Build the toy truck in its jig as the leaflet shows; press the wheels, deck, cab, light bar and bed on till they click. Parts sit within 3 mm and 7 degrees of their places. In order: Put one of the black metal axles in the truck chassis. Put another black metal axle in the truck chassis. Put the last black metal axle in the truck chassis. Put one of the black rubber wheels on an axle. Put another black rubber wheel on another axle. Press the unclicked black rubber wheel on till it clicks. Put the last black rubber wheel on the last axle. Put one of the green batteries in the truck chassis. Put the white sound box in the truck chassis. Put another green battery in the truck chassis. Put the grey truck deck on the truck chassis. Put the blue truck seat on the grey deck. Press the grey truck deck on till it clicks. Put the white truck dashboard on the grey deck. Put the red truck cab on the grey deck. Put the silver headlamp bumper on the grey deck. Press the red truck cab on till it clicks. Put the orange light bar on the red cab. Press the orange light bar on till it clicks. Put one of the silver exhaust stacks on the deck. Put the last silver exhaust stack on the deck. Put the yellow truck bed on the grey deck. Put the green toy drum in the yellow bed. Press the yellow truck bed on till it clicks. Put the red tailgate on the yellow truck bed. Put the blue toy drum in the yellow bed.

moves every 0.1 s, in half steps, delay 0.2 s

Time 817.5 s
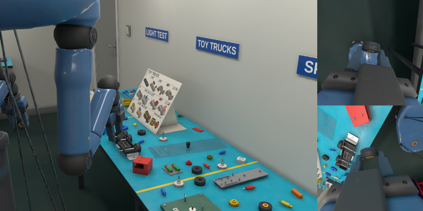C518 R457626545506597524455524414042e437610464 L353626571506597523599492509042e332610491

L503502505500502500500
L522508524504514498500
L542514545509526495500
L554518555512530496500
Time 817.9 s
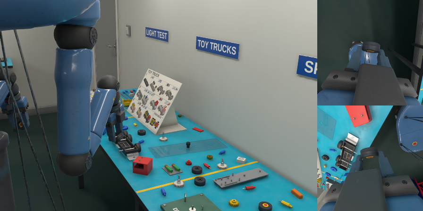C518 R457627545506597524455524414042e437610464 L355627574507597524600491504042e333610493

L560518556512532496500
L564516556512532493500
L566514555512532493500
L569512552515534494500
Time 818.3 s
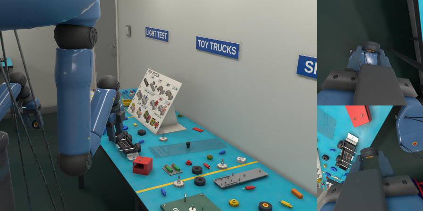C518 R458627545506597524455524414042e437610464 L366631585516595528598489483042e334611499

L572512550515534494500
L574510549514532492500
L577508547515530494500
L580508543517530493500
